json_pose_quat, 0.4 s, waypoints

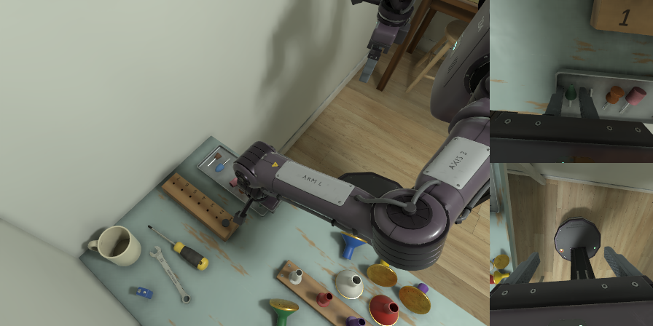R 304 46 1092, 0 0 -100, 0 -100 0, 110. L 420 401 818, -5 -24 -97, 98 -19 0, 25. Camera 313 743 1611, 23 -46 -85, -89 -46 1
{"right": {"position": [0.304, 0.046, 1.092], "rotation": [0.001, 1.000, 0.000, -0.001], "gripper": 0.110}, "left": {"position": [0.420, 0.401, 0.818], "rotation": [0.078, 0.767, 0.630, -0.095], "gripper": 0.025}}

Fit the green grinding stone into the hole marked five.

{"right": {"rotation": [0.001, 1.000, 0.000, 0.000]}, "left": {"rotation": [0.079, 0.764, 0.633, -0.093], "gripper": 0.000}}
